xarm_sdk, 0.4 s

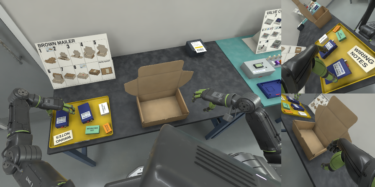R 369 -312 160, 15 14 -98, 82 53 20, 56, tips 15 11 125, 21 82 126, 4 82 125, -13 82 121, -27 85 109. L 518 412 79, -1 0 -100, -2 100 0, 96, tips 15 12 123, 24 -105 124, 7 -106 125, -10 -40 66, -22 -39 60. Base. Camera 66 58 848, 53 -11 -84, -22 -98 -1
right.set_servo_cartesian([368.5, -312.2, 159.9, 168.2, -2.2, 123.2])
right.set_gripper_position(493)
right.move_thumb(15.4, 11.5, 124.6)
right.move_index(21.2, 82.0, 125.6)
right.move_middle(4.0, 82.3, 125.5)
right.move_ring(-13.0, 82.3, 121.4)
right.move_little(-27.4, 84.7, 108.9)
left.set_servo_cartesian([518.2, 412.0, 78.9, 179.7, -0.4, -178.8])
left.set_gripper_position(850)
left.move_thumb(14.9, 11.5, 123.1)
left.move_index(23.5, -105.3, 124.3)
left.move_middle(6.5, -106.1, 125.4)
left.move_ring(-9.7, -39.8, 65.6)
left.move_little(-21.6, -39.3, 59.7)
base.move(0.0, 0.0, 0.0)

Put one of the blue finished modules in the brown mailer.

right.set_servo_cartesian([368.2, -311.8, 160.1, 168.2, -2.2, 123.2])
right.set_gripper_position(491)
right.move_thumb(15.4, 10.7, 124.6)
right.move_index(21.1, 82.2, 125.9)
right.move_middle(4.1, 81.8, 125.1)
right.move_ring(-13.0, 82.4, 121.3)
right.move_little(-27.4, 85.6, 109.0)
left.set_servo_cartesian([506.3, 435.7, 32.2, 179.7, -0.5, -177.4])
left.set_gripper_position(688)
left.move_thumb(15.1, -1.6, 124.7)
left.move_index(23.4, -93.2, 125.3)
left.move_middle(6.5, -94.9, 125.4)
left.move_ring(-9.8, -39.7, 65.5)
left.move_little(-21.4, -39.3, 59.6)
base.move(-0.1, -0.1, 0.0)
